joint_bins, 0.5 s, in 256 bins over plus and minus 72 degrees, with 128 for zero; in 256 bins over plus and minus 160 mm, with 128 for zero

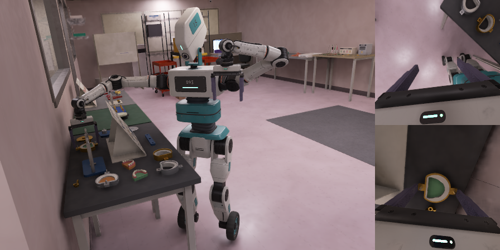R joints 104 67 -124 61 -75 75 -60, 467 -591 899, 0 0 -100, 76 -64 0, 128. L joints 153 61 -117 119 129 -103 55, 312 277 1173, 0 0 -100, 0 -100 0, 128. Torso joints 385. Base. Camera 1627 655 1498, -86 -40 -32, -40 91 -7

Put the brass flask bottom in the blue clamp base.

128 128 128 128 128 128 128 207 128 128 128 128 128 128 128 255 128 128 128 128
